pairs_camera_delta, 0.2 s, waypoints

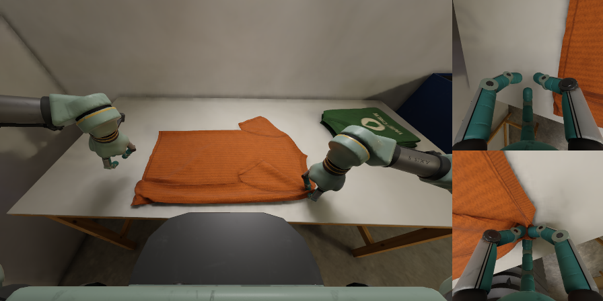R 297 146 536, 1 66 75, 49 65 -58, 4, tips 0 -11 145, 8 3 143, -10 5 144. L -376 24 532, -37 45 82, 83 -24 51, 23, tips 0 20 147, 17 -10 146, -17 -10 147. Base. Head 0 48. Camera 1319, 0 -67 -74

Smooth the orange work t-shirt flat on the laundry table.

R: position x=+0 y=+2 z=+2 rotation rx=-0.1 ry=+0.0 rz=+0.0 grip=-1 thumb thumb_x=+0 thumb_y=+14 thumb_z=-8 index index_x=-16 index_y=-8 index_z=-10 middle middle_x=+18 middle_y=-10 middle_z=-12 | L: position x=+0 y=+0 z=+0 thumb thumb_x=+0 thumb_y=+1 thumb_z=+0 index index_x=+1 index_y=+0 index_z=+1 middle middle_x=+0 middle_y=+0 middle_z=+0 | base forward=+0 left=+0 turn_left=+0.0 | head pan=-0.1 tilt=+0.0
